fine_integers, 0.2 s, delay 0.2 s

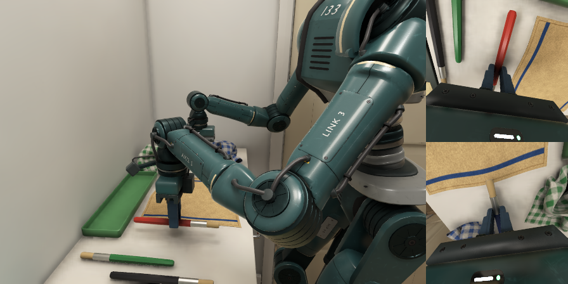R 438 -227 826, -1 0 -100, 100 1 -1, 14. L 433 143 827, 0 1 -100, 1 -100 -1, 14. Base. Camera 278 697 1208, 11 -94 -32, -99 -12 0
43805,-22676,82583,-22028,-22322,184,1396,43316,14332,82732,-31303,-84,-28,1395,0,0,0

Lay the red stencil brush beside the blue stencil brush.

44346,-17830,82904,-22030,-22309,176,954,43484,15365,83206,-31071,3911,18,957,-7,-3,-2
